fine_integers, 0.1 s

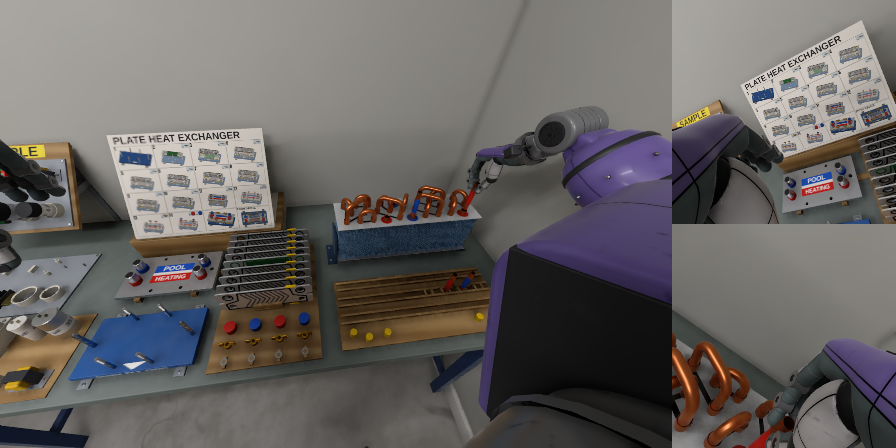R 383 -592 257, 3 -1 -100, 94 -34 3, 4, tips 15 38 124, 23 57 125, 6 56 125, -10 43 55. L 408 167 444, 0 0 -100, -100 0 0, 96, tips 15 12 123, 21 -106 124, 4 -106 125, -13 -107 122. Base. Head -27 44. Camera 102 -37 609, 64 -33 -70, -46 -89 0
38316,-59157,25719,25468,17927,322,358,1545,3787,12381,2330,5720,12497,610,5571,12470,-993,4291,5547,40824,16749,44404,22205,-22214,29,9600,1508,1200,12309,2108,-10569,12422,398,-10623,12529,-1253,-10686,12156,0,0,0,-4725,7693

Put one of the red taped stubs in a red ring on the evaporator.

38333,-59166,25319,25404,17831,408,0,1647,4997,11952,2189,5020,12231,587,4996,12187,-991,4295,5539,40822,16749,44409,22206,-22215,30,9600,1508,1200,12309,2108,-10569,12422,398,-10624,12529,-1253,-10686,12156,5,0,1,-4728,7692
